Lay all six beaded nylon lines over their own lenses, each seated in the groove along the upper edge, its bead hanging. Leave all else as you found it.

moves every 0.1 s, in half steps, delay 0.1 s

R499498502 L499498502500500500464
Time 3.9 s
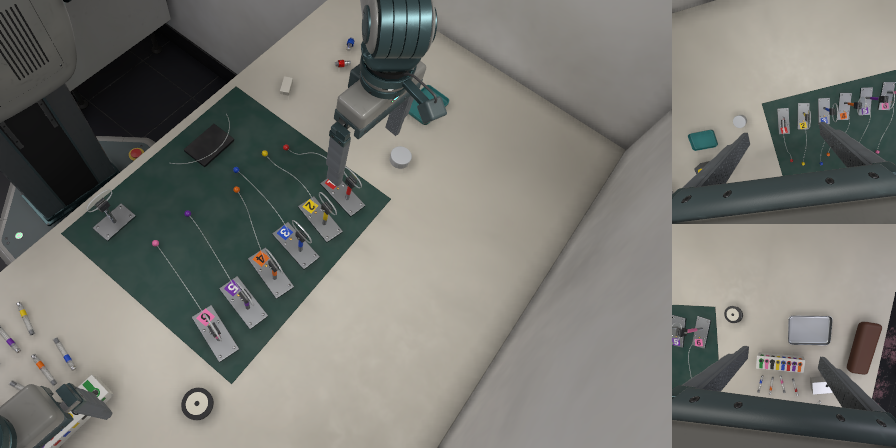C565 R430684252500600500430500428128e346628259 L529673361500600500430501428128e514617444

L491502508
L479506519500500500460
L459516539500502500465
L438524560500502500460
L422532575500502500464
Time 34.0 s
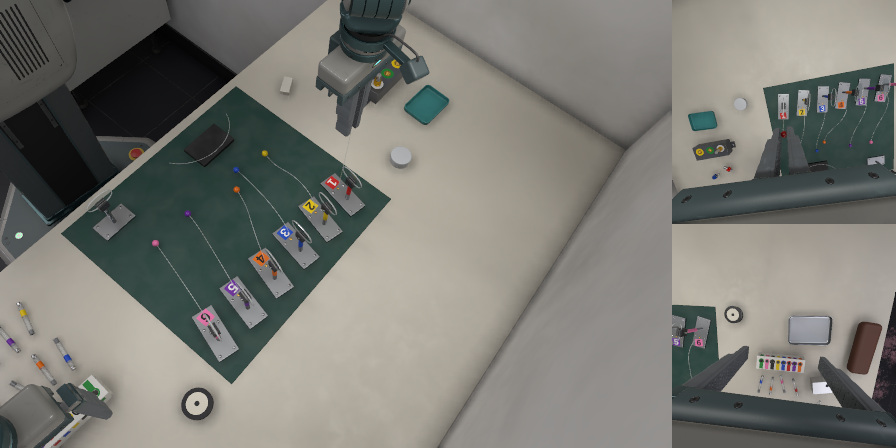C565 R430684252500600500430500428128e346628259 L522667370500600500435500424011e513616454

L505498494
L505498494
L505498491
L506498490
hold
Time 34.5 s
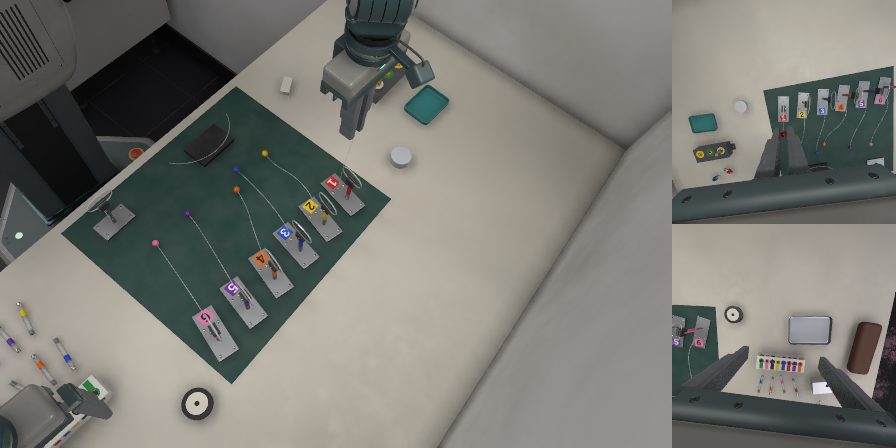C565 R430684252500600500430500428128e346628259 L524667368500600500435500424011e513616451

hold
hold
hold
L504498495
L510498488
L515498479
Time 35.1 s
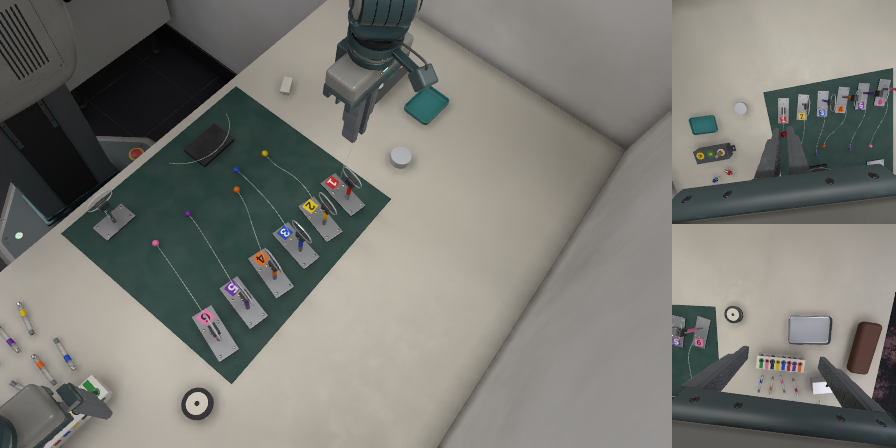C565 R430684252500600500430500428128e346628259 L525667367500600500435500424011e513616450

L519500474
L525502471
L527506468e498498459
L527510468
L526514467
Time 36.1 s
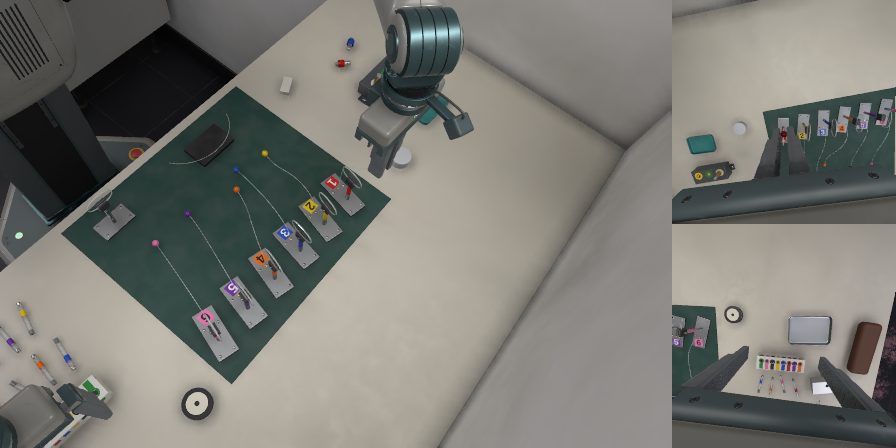C565 R430684252500600500430500428128e346628259 L536673354499600500435500424012e513618436

L516522482500500497500
L513522485
L508518488
L505512491498500499500
hold
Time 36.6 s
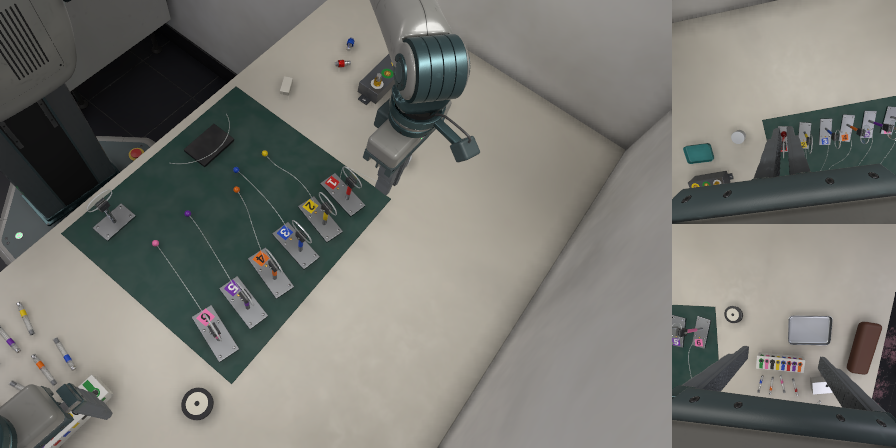C565 R430684252500600500430500428128e346628259 L539679350500600500435500424011e514621431

L500500500
hold
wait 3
L501504498
L504514495
L508526491
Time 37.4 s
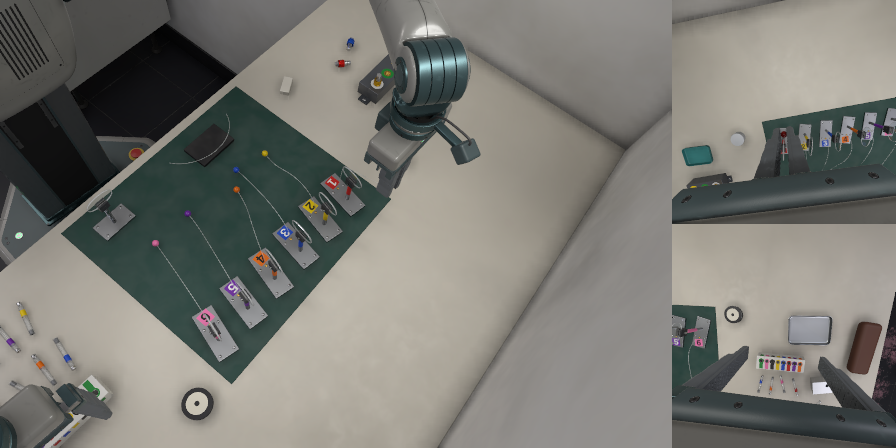C565 R430684252500600500430500428128e346628259 L539679350500600500435500424011e514621431

L510534488
L510542488e501518474
L510548488
L508552491
L504554495
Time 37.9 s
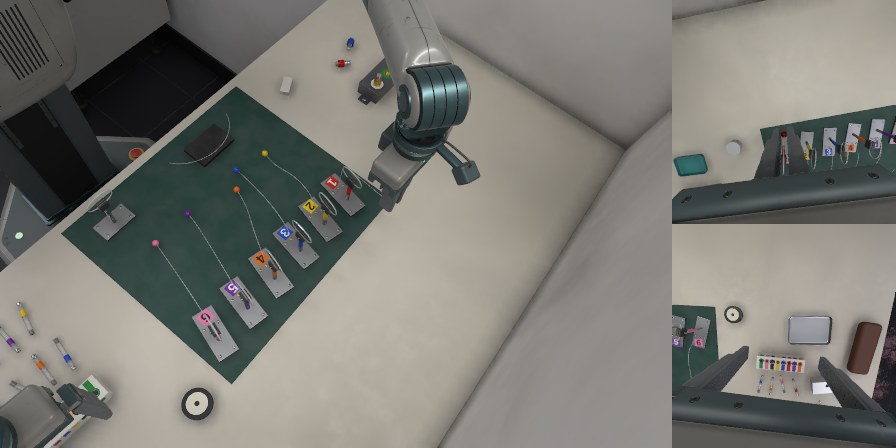C565 R430684252500600500430500428128e346628259 L542689347500600500435500424011e514626428

L500554500
L496554505
L492554509
L487552512
L484550518
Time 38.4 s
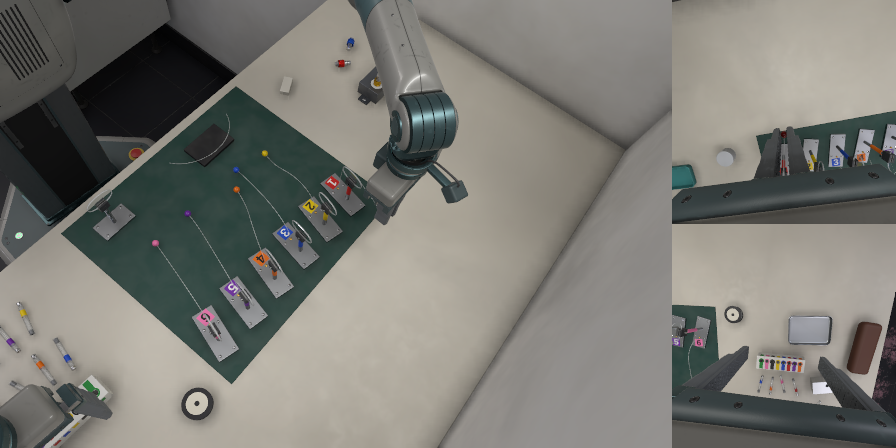C565 R430684252500600500430500428128e346628259 L542700347500600500435500424011e516631428

L480544523e507520519
L478540526e506514521
L477532527
L477524527
L478518526
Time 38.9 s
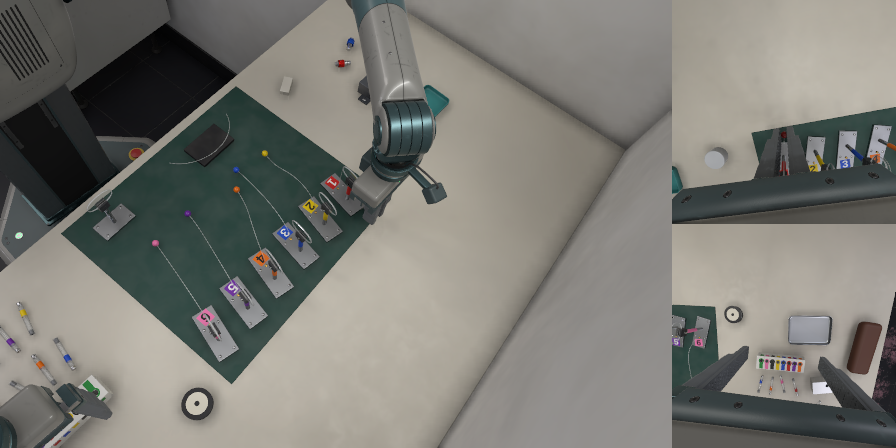C565 R430684252500600500430500428128e346628259 L538709352500600500435500424012e517634434

L479512524
L482506521
hold
L493498508
L496498502
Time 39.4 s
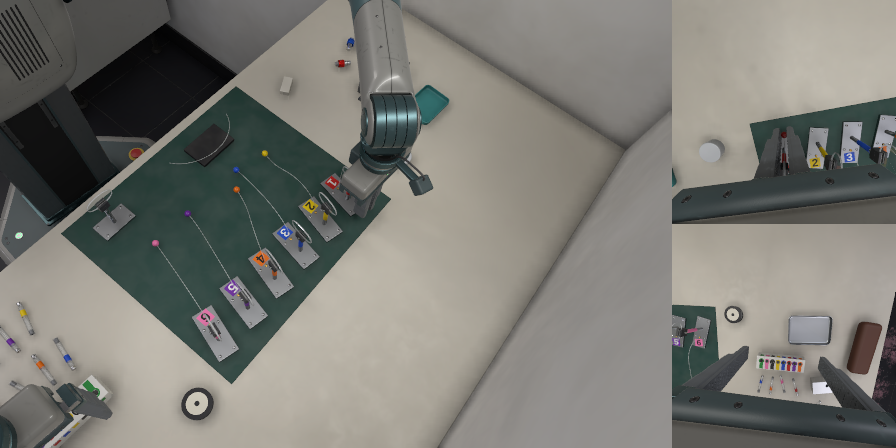C565 R430684252500600500430500428128e346628259 L534711356500600500435500424011e518635440

hold
hold
L499498502500500500510
L499498502
hold
hold
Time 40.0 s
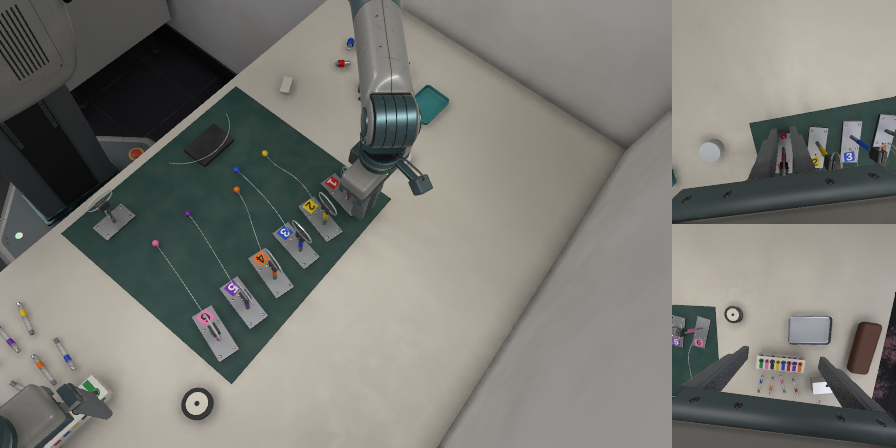C565 R430684252500600500430500428128e346628259 L534712356500600500435500424021e518635440

L499488502
L499470502
L499442502
L497410500e492460493
L485392508e490448502
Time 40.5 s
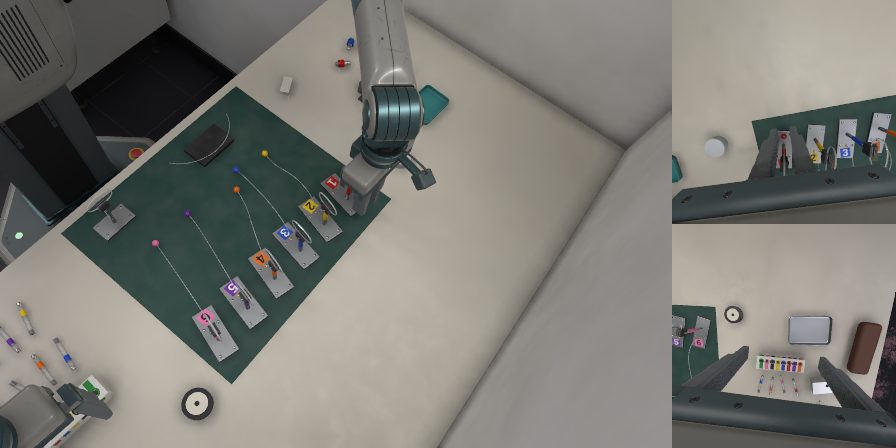C565 R430684252500600500430500428128e346628259 L534706356500600500435500424021e518634440

L462386523e490444518
L435408545502504501500e492456540
L411442561502510501500e494474559
L395474570502514501500e497490568
L385494575502518501500e498500567
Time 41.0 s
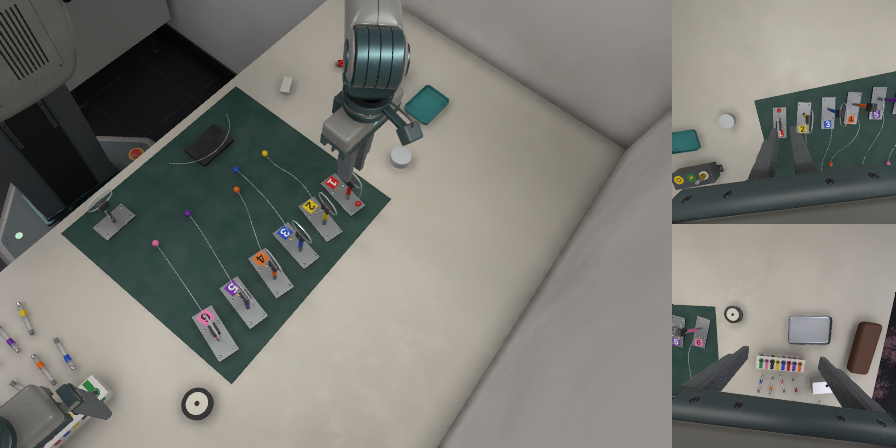C565 R430684252500600500430500428128e346628259 L521687365501600500432500427021e516623450

L383504578502518501500e496500566
L383514578502518501500
L385530575500518503500
L392552571500518503500
L408574561500518503500
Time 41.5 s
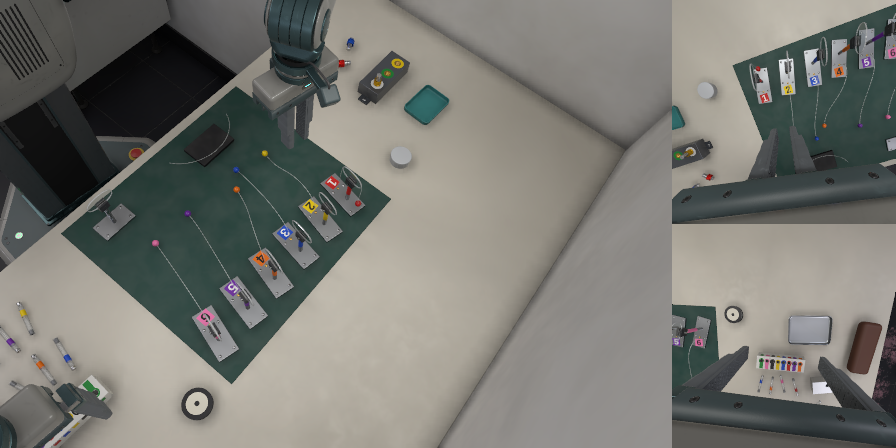C565 R430684252500600500430500428128e346628259 L499690379501600499424501436021e515624462

L427594548503518503500
L450596534503516503500e509542508
L470584519e508538497
L487556510e506524500
L495528503499500502500
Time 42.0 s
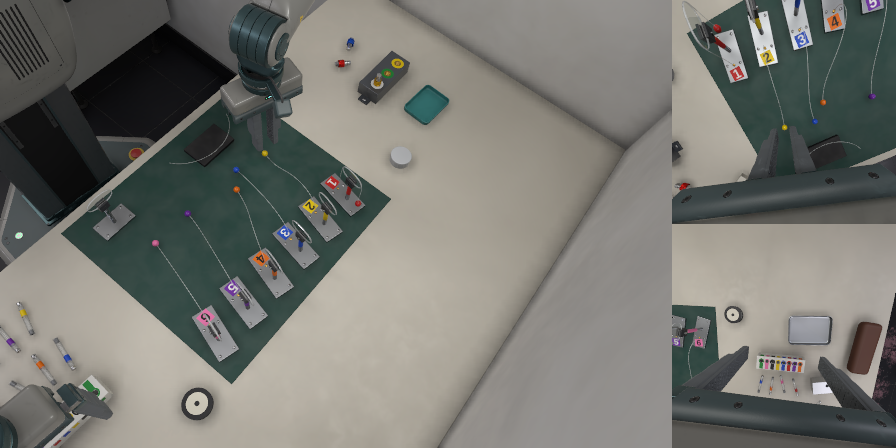C565 R430684252500600500430500428128e346628259 L487709387500600501417501444021e516633466

hold
L497500500
hold
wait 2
L499512502
L499526502
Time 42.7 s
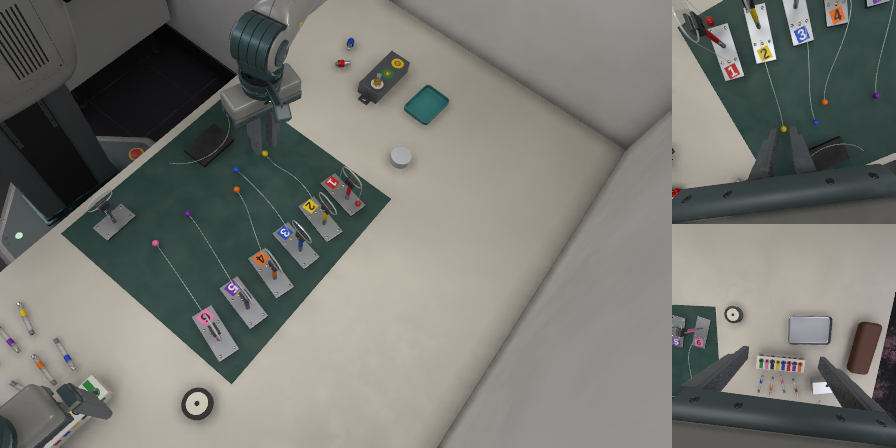C565 R430684252500600500430500428128e346628259 L487711387500600500417500444021e516634466

L499536502
L499534502
L499526502
L499516502
L497508500
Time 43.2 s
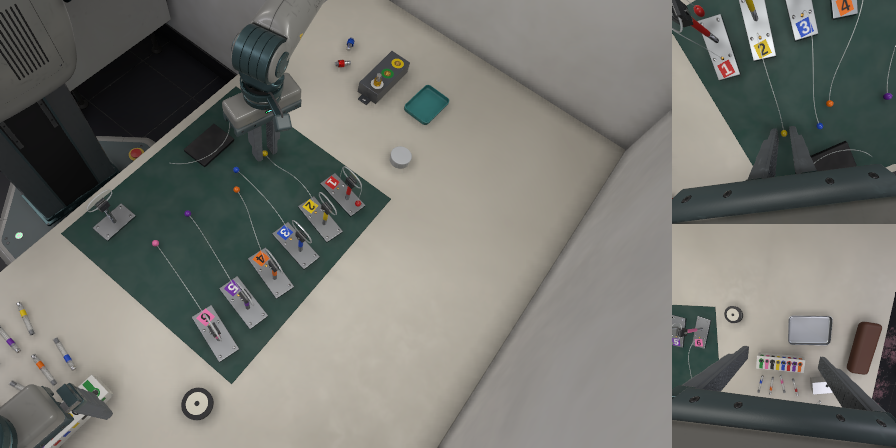C565 R430684252500600500430500428128e346628259 L487717387500600500417500444021e517637466

hold
hold
L499498502500500500489
hold
hold
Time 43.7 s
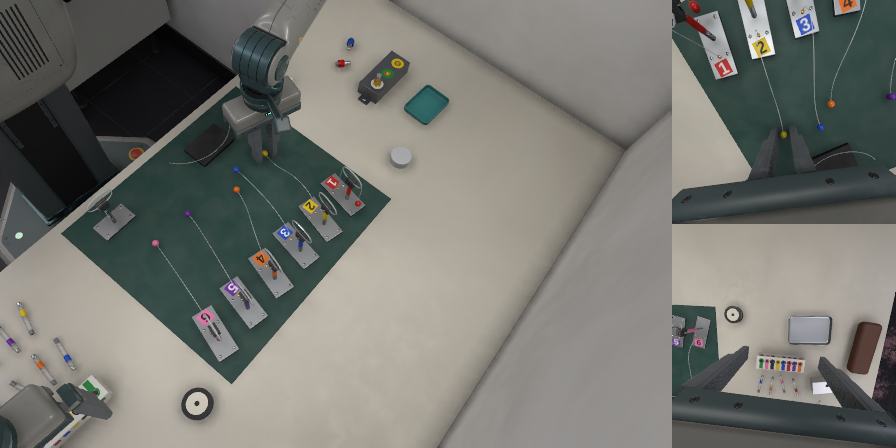C565 R430684252500600500430500428128e346628259 L487718387500600500417500444016e517638466

hold
L500496500
L498480499
L498458499
L500426497500496500500
L503398497500492500500e490448502
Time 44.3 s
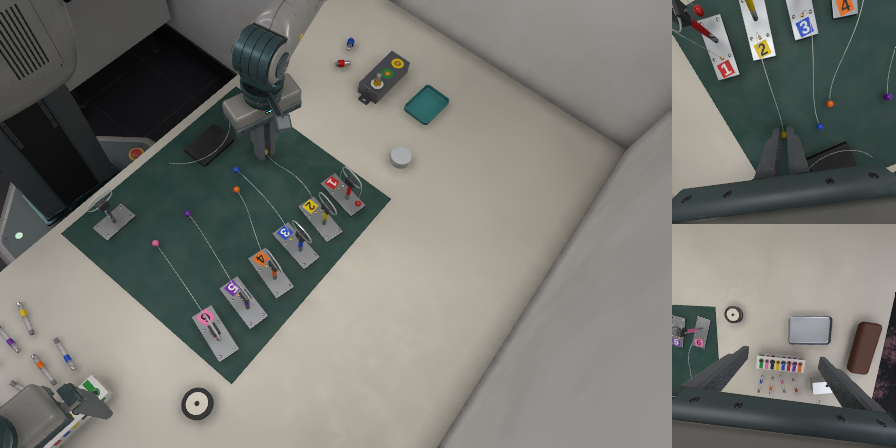C565 R430684252500600500430500428128e346628259 L487715387500600500417500444011e517636466

L509378489500488500500
L517370480501486498500
L529372467500486500500
L540378453500486500500
L549390440500486500500e492446445
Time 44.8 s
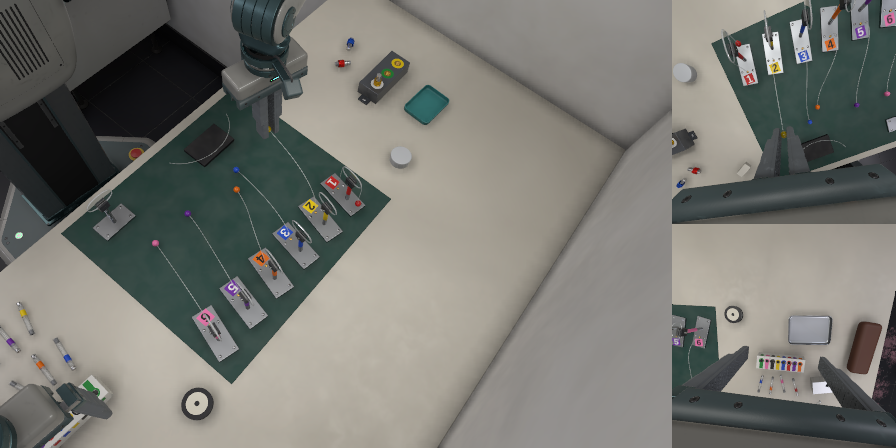C565 R430684252500600500430500428128e346628259 L490691384500600500422500437011e515625465

L557404428500484500500e492448433
L565418416501486498500e493456420
L567434413501486498500e492466414
L558454420e494478421
L548470435e495486435
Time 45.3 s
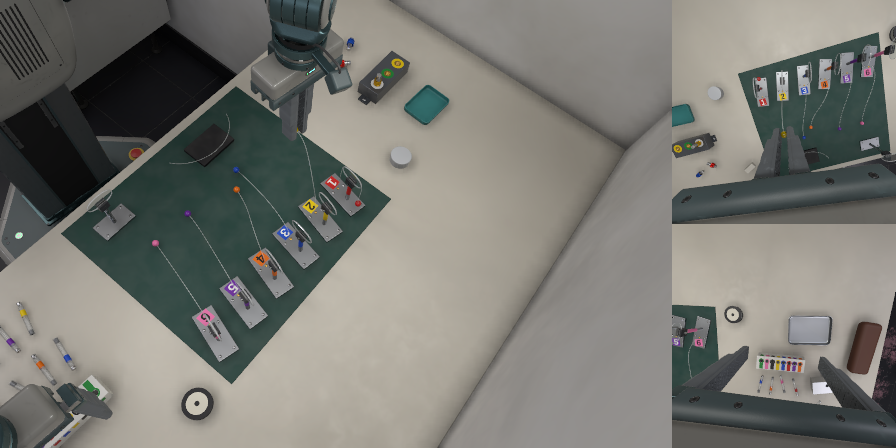C565 R430684252500600500430500428128e346628259 L504670366499600501430500429011e513613448

L533484455
L523490470
L514496480
L510496488
L505498494498500499500
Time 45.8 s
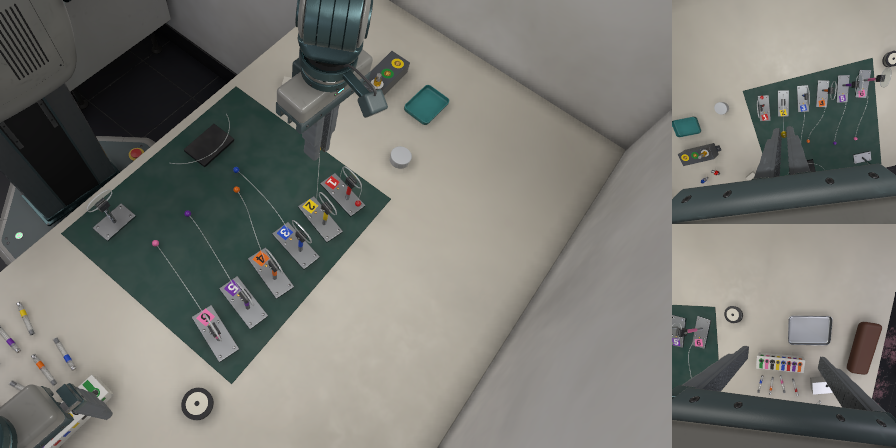C565 R430684252500600500430500428128e346628259 L510667358500600501431500428011e512612442

hold
hold
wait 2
L498498499
L500498497
L501498496
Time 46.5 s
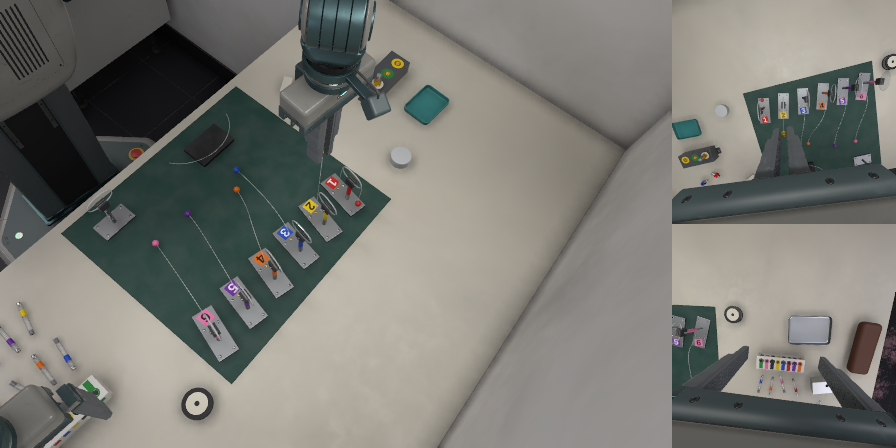C565 R430684252500600500430500428128e346628259 L511667357500600500431500428011e512613441

L504498495
L504496495
L505496494
L504498493
L505498491
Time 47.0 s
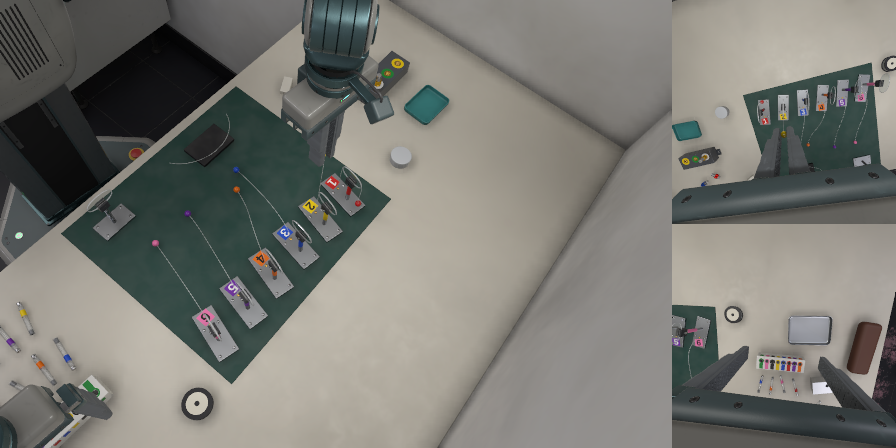C565 R430684252500600500430500428128e346628259 L512667355500600500431500428011e512613439

L505498491
L505498494
hold
hold
hold
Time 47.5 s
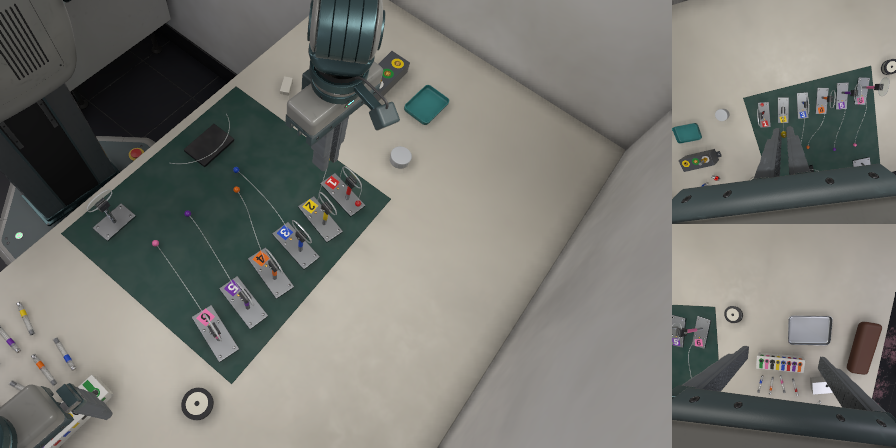C565 R430684252500600500430500428128e346628259 L513667354500600500431500428011e512613438

L502496494
L509498487
L518500476
L525504468
L528508464
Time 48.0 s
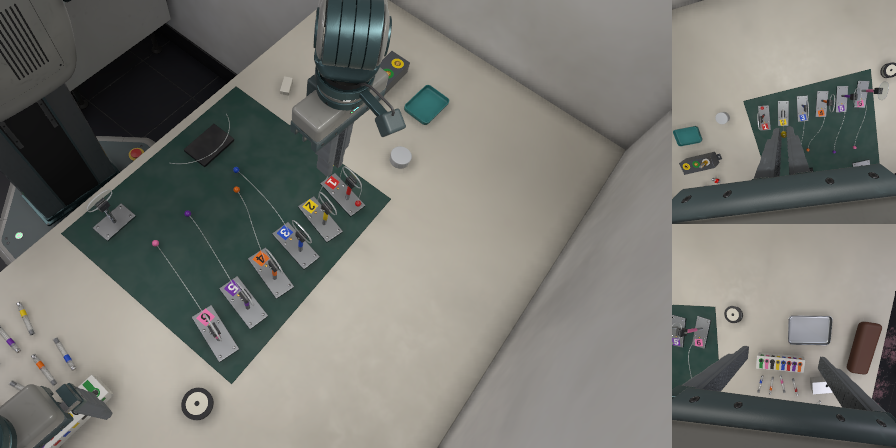C565 R430684252500600500430500428128e346628259 L515668351500600500431500428011e512613436

L530512459
L532518459e494510452
L532522459
L530528462
L527532465
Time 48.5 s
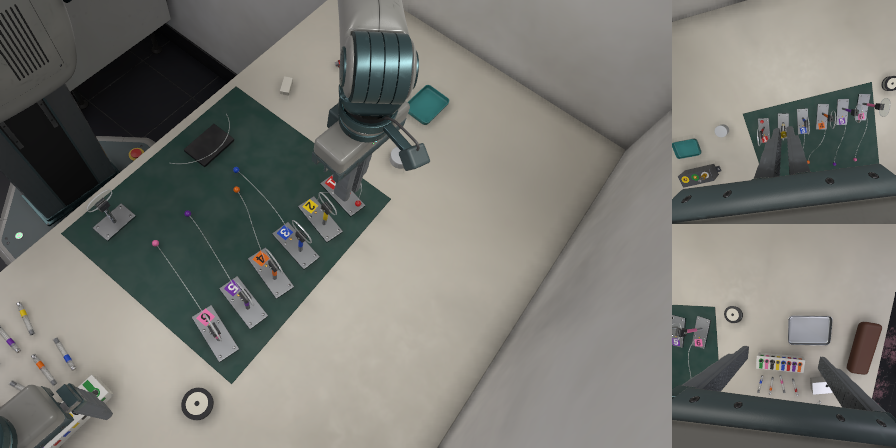C565 R430684252500600500430500428128e346628259 L522671342499600501431500428012e511615427

L526536467
L523540470
L521544473
L520548477
L517550480497500497500
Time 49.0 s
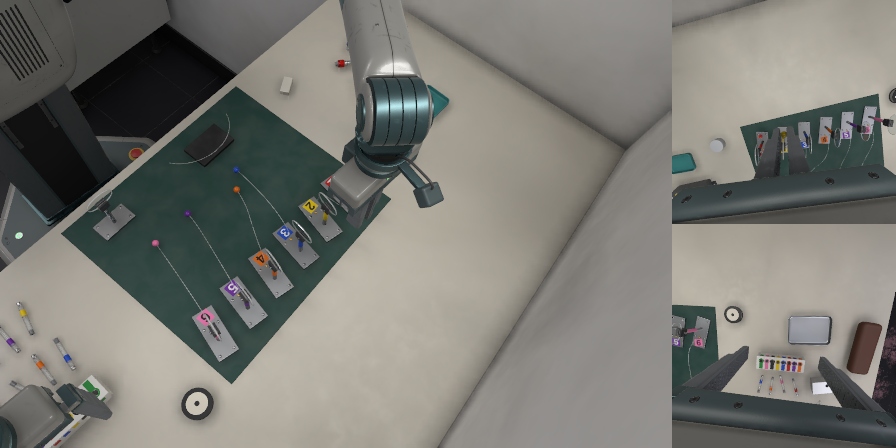C565 R430684252500600500430500428128e346628259 L528681335500600501431500428011e510621418

L513552485e503526479
L510554488
L507554492
L501556498
L497558503
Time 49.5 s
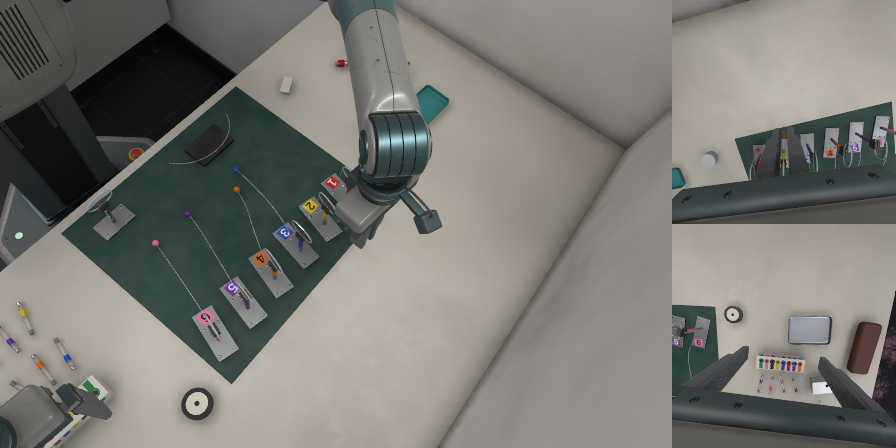C565 R430684252500600500430500428128e346628259 L530692332500600500431500428011e511626416

L495556509
L491556513
L486550520
L480548523e508518515
L479542527502500501500
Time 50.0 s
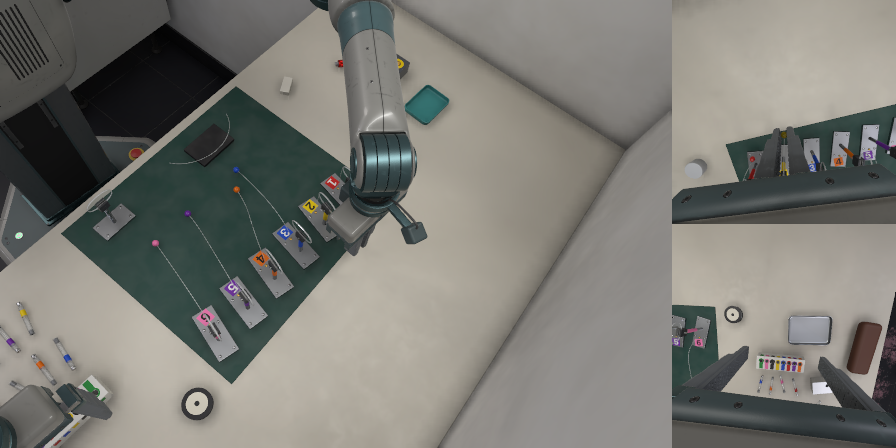C565 R430684252500600500430500428128e346628259 L529704334501600500431500428012e513632418

L478536529
L478528531
L478518529
R499498502 L479512527
L482506521
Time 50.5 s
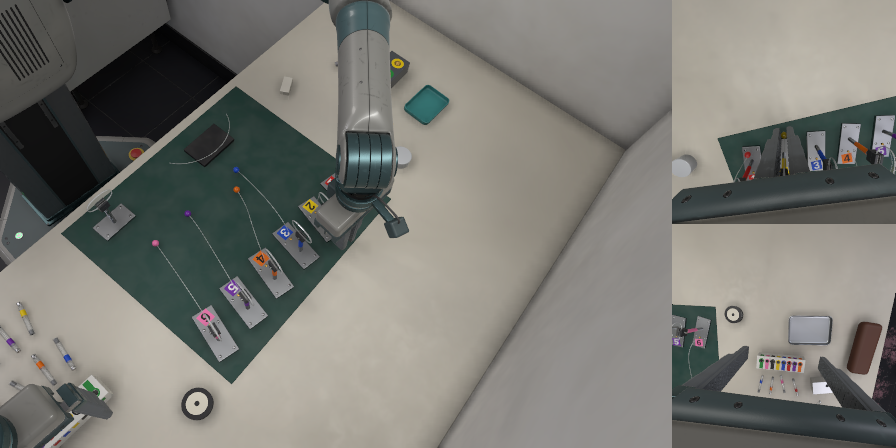C565 R430684252500600500430500428128e346628259 L524711340500600500431500428011e515634424

L486506522
R499492507
L497498503
R498500499 L498500499500500500500
L497498500
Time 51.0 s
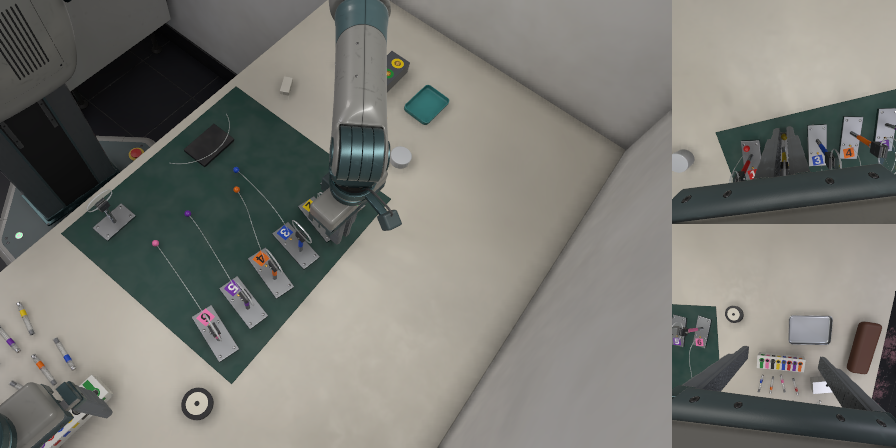C565 R430684252500600500430500428128e346628259 L523712342500600500431500428011e516635427

hold
hold
R497498503 L503494490
L507490477
L507480467
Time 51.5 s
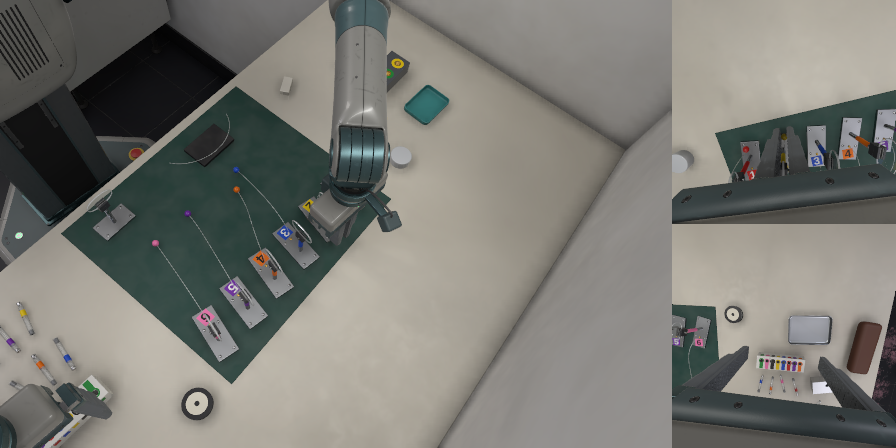C565 R430684252500600500430500428128e346628259 L523711340500600500431500428011e515635425

L504468464
R499498502 L495450466
L482432472
L472418484e486456480
L464410498e487448491
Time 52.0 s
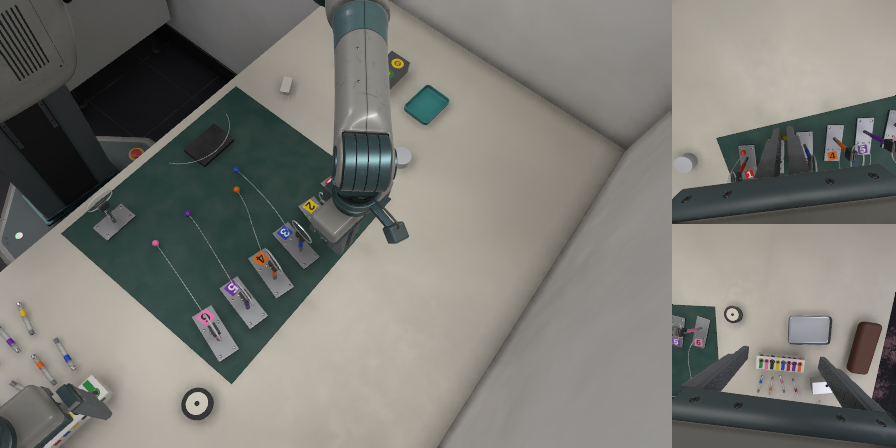C565 R430684252500600500430500428128e346628259 L522702334500600500431500428011e514632419

L462408517
L459410533
L460416550
L462426565
L468436578
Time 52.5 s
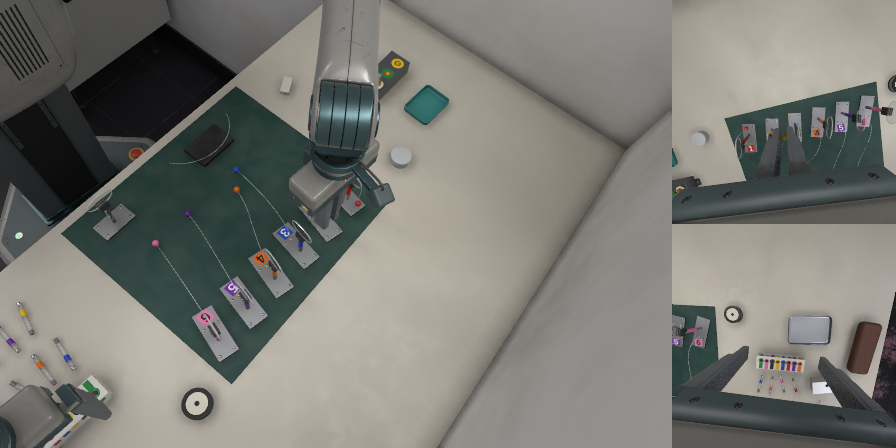C565 R430684252500600500430500428128e346628259 L513682340501600500431500428011e512619426

L472446584
L482460577e503482564
L491472563
L496484539
hold
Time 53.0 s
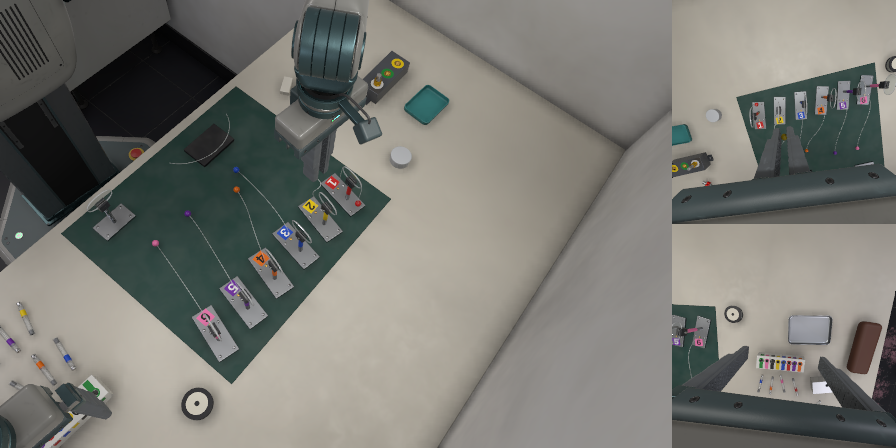C565 R430684252500600500430500428128e346628259 L510674355501600500431500428011e513615440

hold
hold
hold
hold
L503490503
L507482504
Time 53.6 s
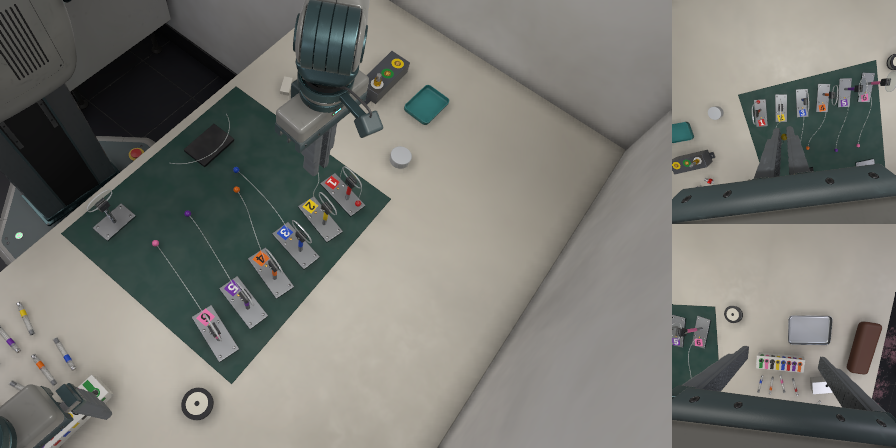C565 R430684252500600500430500428128e346628259 L510674355500600500431500428011e513615440

L510474503
L510472503
L509476502
L506482502
L502488501
